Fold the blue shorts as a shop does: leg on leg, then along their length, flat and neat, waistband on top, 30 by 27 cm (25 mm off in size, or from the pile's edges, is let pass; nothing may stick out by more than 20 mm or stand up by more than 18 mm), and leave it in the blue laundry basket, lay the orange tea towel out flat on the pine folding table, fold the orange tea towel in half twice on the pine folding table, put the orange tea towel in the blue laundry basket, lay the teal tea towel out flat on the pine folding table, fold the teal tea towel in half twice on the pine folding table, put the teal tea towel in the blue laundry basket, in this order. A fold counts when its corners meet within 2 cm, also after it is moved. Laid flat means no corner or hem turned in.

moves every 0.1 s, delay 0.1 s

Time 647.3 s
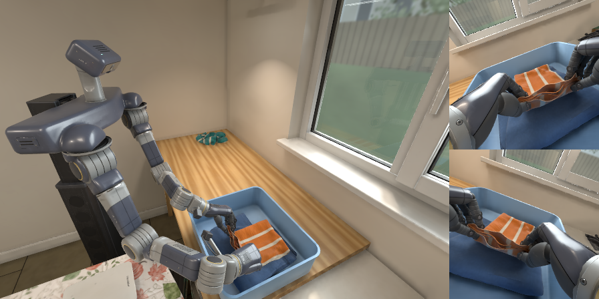C527 R516667362506590544588475540000t515536625i522552626m501550626r487547622l472549609e428648365 L504668391537590476412526460000t515463625i521449626m505447627r487453622l473451610e421644460

R490509497 L491509497499500502500
R491508497500500502500 L491508497
R492507497499500502500 L491507497499500501500
R493506498 L493507498
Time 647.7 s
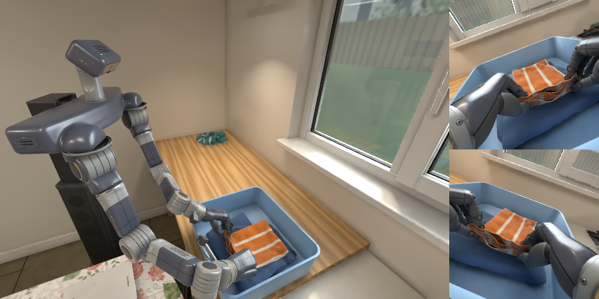C527 R512672361504590543589477540000t515536625i522552626m501550626r487547622l472549609e426649365 L500672389535590475412523459000t515463625i521449626m505447627r487453622l473451610e420645460

R495503500 L496504499500500501500
L498500500
hold
hold
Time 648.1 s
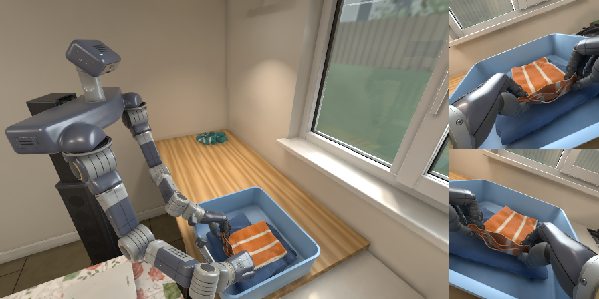C527 R511673360503590543589477541000t515536625i522552626m501550626r487547622l472549609e425650365 L499673389534590475411522459000t515463625i521449626m505447627r487453622l473451610e419645459

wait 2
R499499500t503528488i498486494m503493496r500503501l499503501 Lt503472487i498515493m500508495r500497501l498497501
Rt501506497i499507501m501509500r499515502l496514503 Lt501495497i500493501m499491499r499482503l496483503
R499498500500500501500t500479500i500528501m501530500r498531502l498531502 L498498501t500523500i502472501m499474500r498466501l497470502
R499498500t500468500i499534499m500536500r499536500l501535499 L498498501499500500500t502530500i503467500m500471500r500468500l502468499
Rt500467500i499526499m502526499r501526498l503523497 Lt500534500i502471498m501478499r502480498l503477497
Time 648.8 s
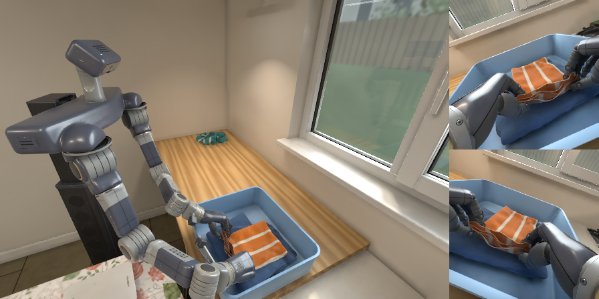C527 R512672360503590543589478540024t515529625i521567628m502568627r486569624l468571613e426649365 L499672388534590475411522459023t515470625i520433627m503431627r486429624l469429613e419645459

R499499500t500483499i500515498m502513498r502512498l502512497 L499499501500500501500t500518499m501487498r502490498l502487497
R499498500499500500500t500495499i500505499r502505499l501506498 L499498500t500507499m500492499r501493498l501493498
Lt500501500i500499500r500495499
R499498501l501503499 L498498501499500500500m500498500
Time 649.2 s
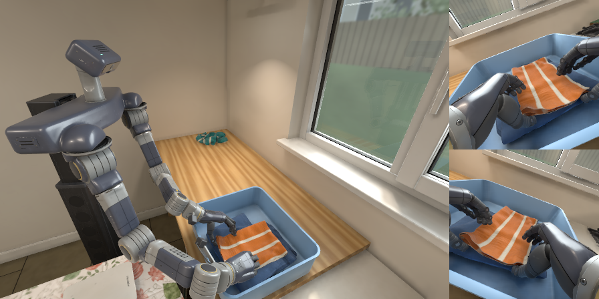C527 R511672360502591542589479541068t515505624i521588625m504588625r488588622l472588610e426649365 L499672388533591474411521459068t515495624i521411625m504413625r488413622l472411609e420645459

R499498501500500501500
L499498501500500501500
L499498501500500501500
R499498501499500501500
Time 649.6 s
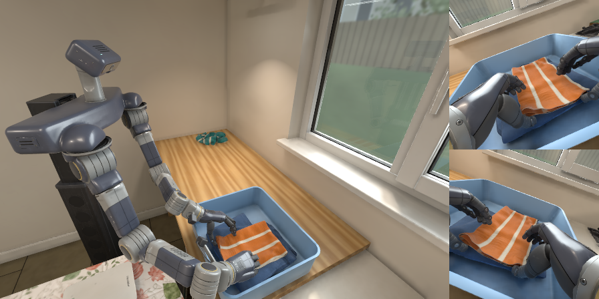C527 R511672360501591542589480541068t515505624i521588625m505588625r488589622l473590609e426649365 L499672388533591474411520459068t515495624i521412625m504412625r488411621l472410609e420645459

L499499501499500501500
R499498500 L499498500
R499498500
R499498500500500501500
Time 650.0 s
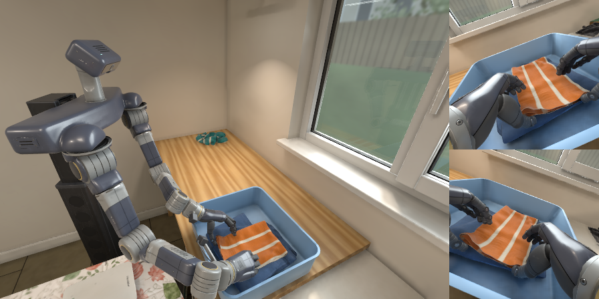C527 R511672360501591542589481541068t515505624i521588625m505588625r488589622l473590609e426649364 L498671388532591473411519459068t515495624i521412625m504412625r488411621l472410609e420644459

R499498501 L498498501500500501500
R498498501499500501500
R498498501
L499499501499500500500
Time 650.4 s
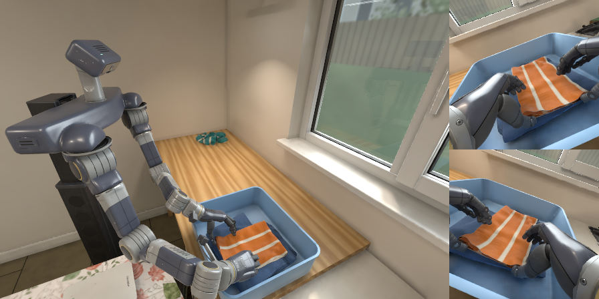C527 R511671360499591541590482541068t515505624i521588625m505588625r488589622l473590609e427649364 L498671388531591473411518459068t515495624i521412625m504412625r488411621l472410609e420644459

hold
hold
hold
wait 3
R499491499 L498492502500500501500
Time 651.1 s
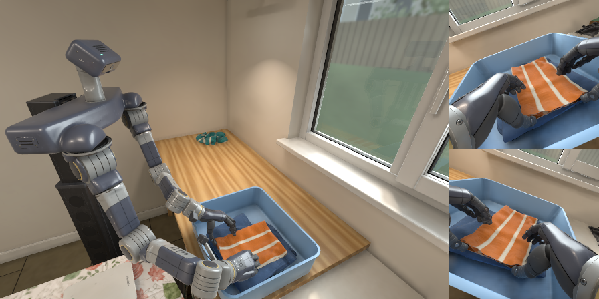C527 R511671360499591541590483541068t515505624i521588625m505588625r488589622l473590609e427649364 L498671388530591472411517459068t515495624i521412625m504412625r488411621l472410609e420644459

R499483497499500501500 L497484503
R499481497 L497480503
R499481499500500501500 L497481503499500501500
R500481500500500501500 L498481503
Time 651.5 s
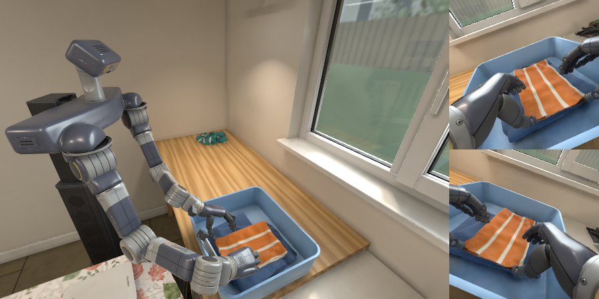C527 R511664358498591540590484541068t515505624i521588625m505588625r488589622l473590609e429647362 L497664389529591472410516459068t515495624i521412625m504412625r488411621l472410609e420644459

R500481501 L500481502
R501481502 L501481501500500501500
R501481502499500501500 L501481502
R502481502 L501482502
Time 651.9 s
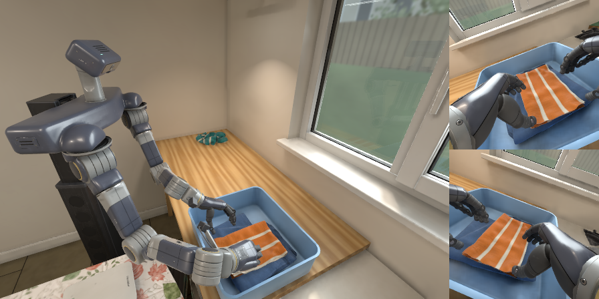C527 R512656358497592540590486541068t515505624i521588625m505588625r488589622l473590609e432645361 L498656390528592472410515459068t515495624i521412625m504412625r488411621l472410609e422642457

R502482503 L502482502499500500500
R500489502 L501489501
R499496501
hold
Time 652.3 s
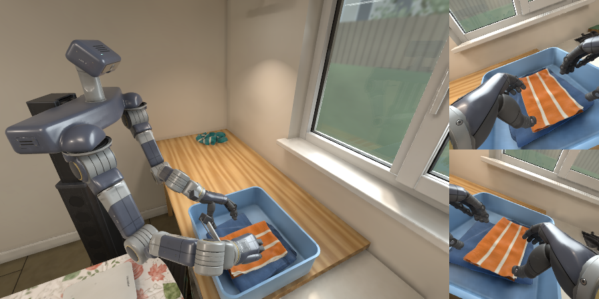C527 R513651359496592540590486541068t515505624i521588625m505588625r488589622l473590609e434644360 L499651390528592471410514459068t515495624i521412625m504412625r488411621l472410609e423641456

R499499501
L499499501
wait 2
R498502500498500500500t500510500i500491500m499492500r500492500l500492500 L498493504502501500500
R497505500496500500500t500513500i500488500m499488500r500489500l500489500 L496486506504501499500
R496507500495500500500t500513500i500488500m500488500r500489500l500489500 L496484507504502498500
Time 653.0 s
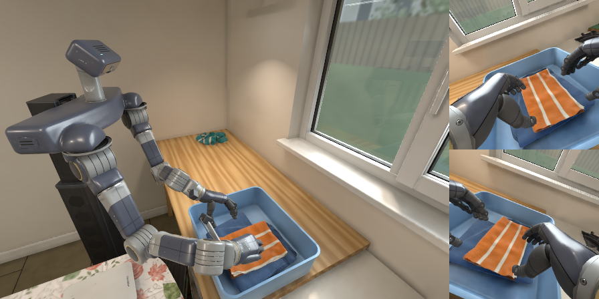C527 R512652359496593537590487541054t515512624i521581625m504582625r488582622l473582609e433644360 L498648391528592473410516460068t515495624i521412625m504412625r488411621l472410609e424640456

R496507500494501499500t500511500i500488500m500488500r500488500l500489500 L496485508504502499500
R496506500494501499500t500509500i500488500m500488500r500488500l500488500 L496486509504502499500
R496506499494500500500t500509500i500488500m500488500r500487500l500489500 L496487509504502498500
R497506499495500500500t500509500i500488500m500488500r500487500l500489500 L496488509505501498500
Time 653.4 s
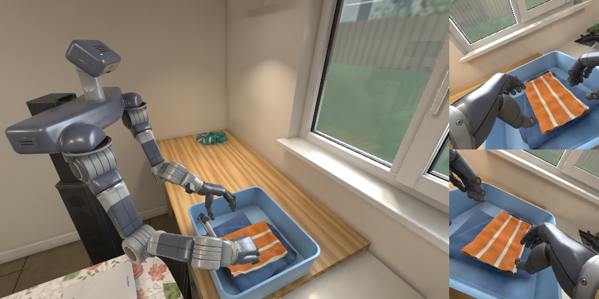C527 R511655358497595530590490542030t515523624i521568625m504568625r488569622l473570609e431646361 L497643394529593477409520464068t515495624i521412625m504412625r488411621l472410609e424640456

R497506500495501499500t500510500i500495500m500495500r500494499l500495500 L496489510505501499500
R497505501495501499500t500506500i500497500m500498500r500495499l500495500 L496490510504502499500e505499505
R497505501496500500500t500506498i500495498m500497499 L496491511504502499500
R497505500496500500500t500502500i500498500m500497500 L496492511504501498500
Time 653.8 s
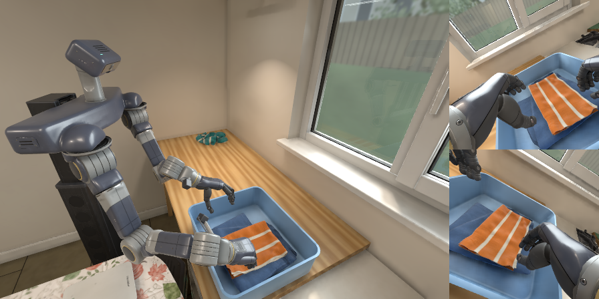C527 R510658357498597523591493541013t515533624i521560626m504561625r488560621l472562609e429647362 L496638398531594483409524467068t515495624i521412625m504412625r488411621l472410609e426640457

R498505500497500500500t500504499i500497499m500498499 L497492511503501498500
R498504500497500500500t501511497i500495499m500498499 L497492511503501499500
R498504500497500500500t500499500i501500500m500499500 L496492513504501499500
R498504500497500499500t500504499i500498500m500498500 L496493514504501498500
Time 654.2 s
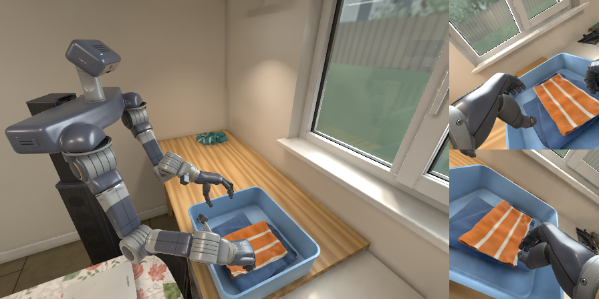C527 R510661357497598518591495542001t516540622i521555624m504558624r488559621l472561609e428648363 L495635403532594488409528470068t515495624i521412625m504412625r488411621l472410609e426641459

R497505501497500499500t499494502i500504501m500501501 L496493514503501498500
R497505501 L496493514503501499500
R498504500498500500500 L496494514504502499500
R498503499497500500500 L496495514504502498500
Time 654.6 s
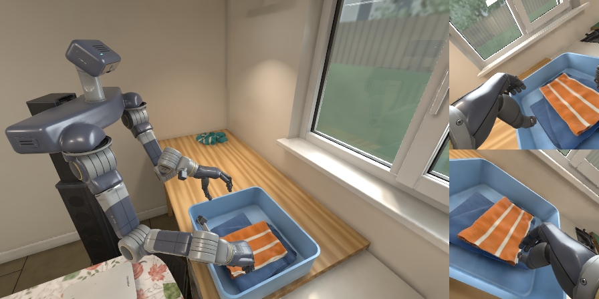C527 R509664356498599514591496542008t515536624i521558625m504558625r488559621l472561609e426649364 L494632410535593493409532474068t515495624i521412625m504412625r488411621l472410609e426643462

R498503500497500500500 L496495515503501498500
R498504501497501500500 L496495516503501498500
R498504501497501500500 L497496517503501499500
R498503501497500500500 L496497517504501499500
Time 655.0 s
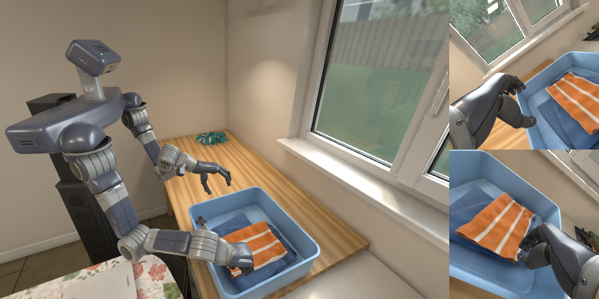C527 R508666356498600509591498541009t515535624i521558625m504558625r488559621l472561609e425650365 L493630417537593497409535478068t515495624i521412625m504412625r488411621l472410609e424645466

R499502501 L496497516504501498500
R499501501498500499500 L497499510
hold
R499499501500500500500 L499499501
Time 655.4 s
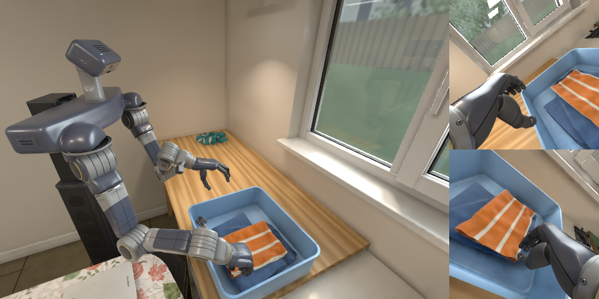C527 R508667356498600507591499542009t515535624i521558625m504558625r488559621l472561609e424650366 L492630421539592500410538480068t515495624i521412625m504412625r488411621l472410609e423646468

hold
hold
R499500501
R499503501
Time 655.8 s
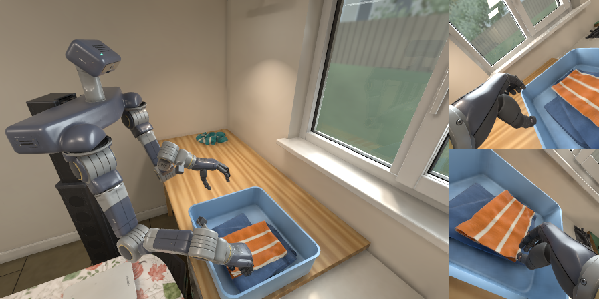C527 R508667356498600507591499542009t515535624i521558625m504558625r488559621l472561609e424650365 L492630421539592500410538480068t515495624i521412625m504412625r488411621l472410609e423646468

R498507501
R498507501499500500500
R499507501
R499509501499500499500
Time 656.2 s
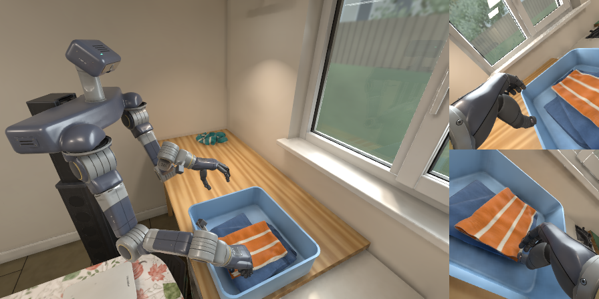C527 R508670356498600506591499541009t515535624i521558625m504558625r488559621l472561609e423651366 L492630421539592500410538480068t515495624i521412625m504412625r488411621l472410609e423646468

R499510501
R499511500
R498511500
R498507501
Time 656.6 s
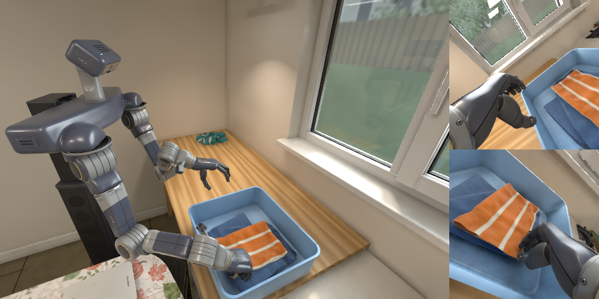C527 R508675356498600506591499542009t515535624i521558625m504558625r488559621l472561609e421652368 L492630421539592500410538480068t515495624i521412625m504412625r488411621l472410609e423646468

R499504501
R499504501
R499504501
R499504501
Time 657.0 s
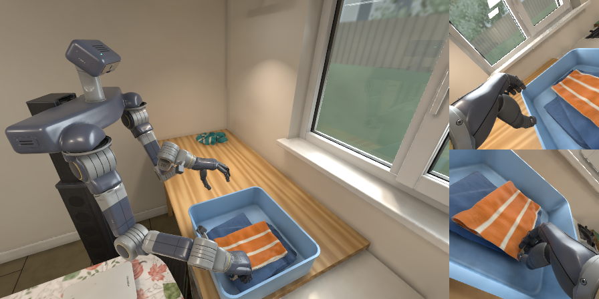C527 R508677356499600506591499541008t515535624i521558625m504558625r488559621l472561609e420652368 L492630421539592500410538480068t515495624i521412625m504412625r488411621l472410609e423646468

R499504501
R499504501
Rt501500501
Ri500501501
Rm500501501
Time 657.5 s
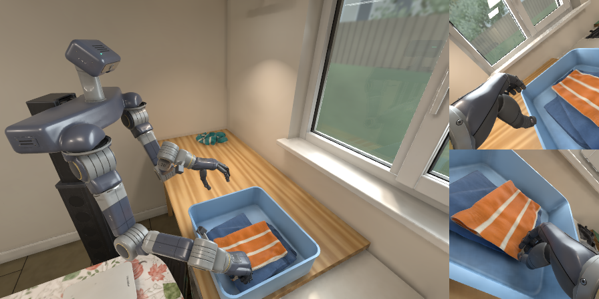C527 R508677356499600506591499541007t514536624i521558625m504558625r488559621l472561609e420652368 L492630421539592500410538480068t515495624i521412625m504412625r488411621l472410609e423646468

R498504501
Rm500502501
Rt501498500
hold
Rt502498500
Rt502498501
R499498501500500500500
R499492501i500502500
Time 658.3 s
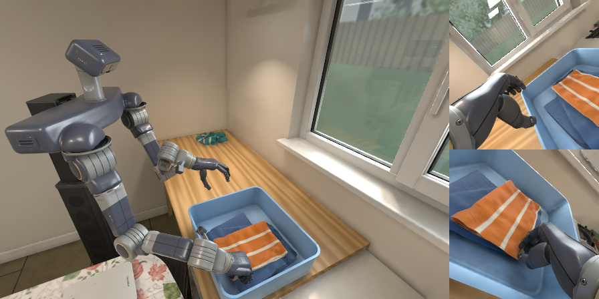C527 R508677356499600506591499541008t515536624i521558626m504558625r488559621l472561609e421652368 L492630421539592500410538480068t515495624i521412625m504412625r488411621l472410609e423646468

R499487501
R499481501 L499499501
R499477501501500499500t499501500i500499500m500499500
R500477500502499498500t499501499i500499500
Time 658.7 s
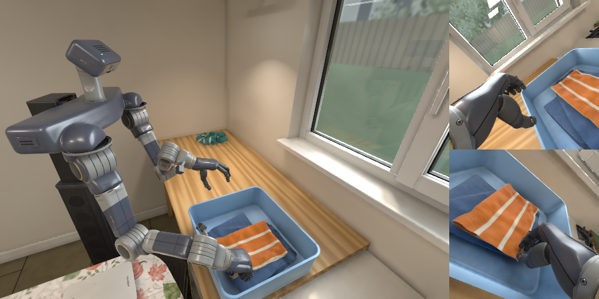C527 R508671356499600506591498541011t516534625i521560626m504560626r488559621l472561609e422651367 L492630421539592500410538480068t515495624i521412625m504412625r488411621l472410609e423646468

R502478499502500497500
R505479498502500497500
R507480497503500497500
R509479496503500497500
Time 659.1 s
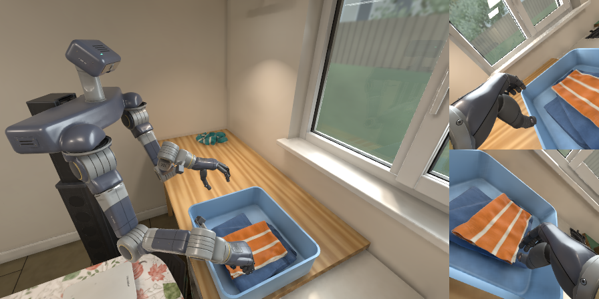C527 R510663355503600509591494542009t515535624i521559626m504558626r488559621l472561609e425650365 L492630421539592500410538480068t515495624i521412625m504412625r488411621l472410609e423646468

R510480496502500497500
R511480497502500497500
R511482497502500497500
R507488498502500498500
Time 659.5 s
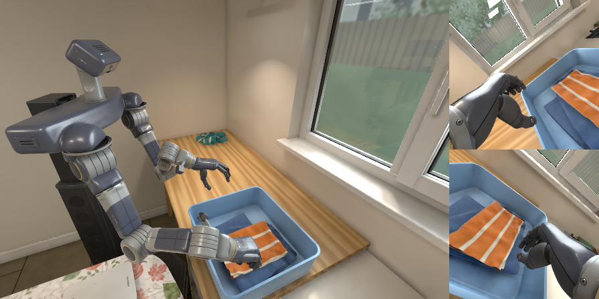C527 R515654353507599512590488541009t515535624i521559626m504558626r488559621l472561609e430646362 L492630421539592500410538480068t515495624i521412625m504412625r488411621l472410609e423646468

hold
hold
hold
hold
hold
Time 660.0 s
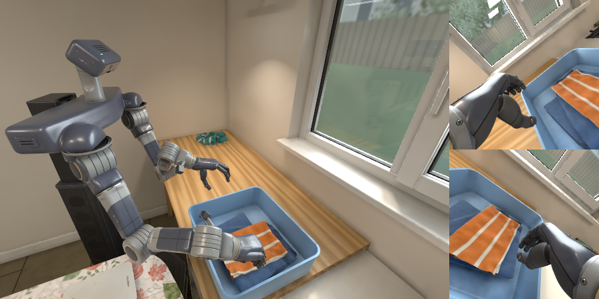C527 R517651353509599514590486541009t515535624i521559626m504558626r488559621l472561609e432645361 L492630421539592500410538480068t515495624i521412625m504412625r488411621l472410609e423646468

hold
R499488503500501498500t500491500i500508500m500509499r500509500l500508500 L497497519501502500500t500495500i500505500m500505500r500505500l500506500
R500477506500502496500t500483500i500515500m500514499r500517500l500513500 L495494538502504501500
R499473510500502496500t500480500i500516500m500519500l500517500 L494494545503505501500t500495500i500505500m500505500r500505500l500505500
R498475512500502496500i500514500m500514500r500511500l501513500 L495494542503506500500t500496500i500505500m500505500r500505500l500503500
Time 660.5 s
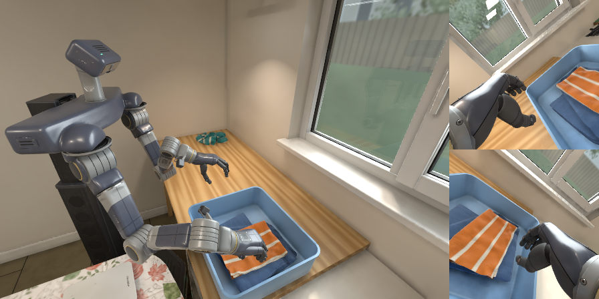C527 R517644355513598514590482539036t515521624i521571626m504571625r488573621l472573610e433644361 L491628434538593500408538486059t515491624i521417625m504416625r488416621l473416609e420649474

R498478512500502496500r500507500l500509500 L496495538503505500500t500496500
R498480513501502496500t500498500 L496496534503505500500t500499500i500501500m499500500
R497484515501502496500 L496497530503505500500t500494500i500503500m500502500
R496487516500503497500 L496497527502504501500t500498500i500501500m500501500
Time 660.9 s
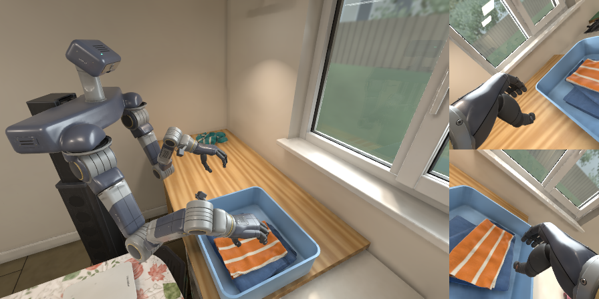C527 R517635360520597514590476536050t515514624i521579626m504579625r488579621l472582610e434645363 L490626449538592501408538495053t515487624i521420625m504419625r488420621l473418609e416652481

R495489519500503497500 L497498524501503500500t500496500i500503500m500502500
R493490522500503497500 L498498524500503500500t500501500i500499500
R490490523500503497500 L498498523500503500500i500499500
R488491526500502497500 L499498522500503500500i500499500
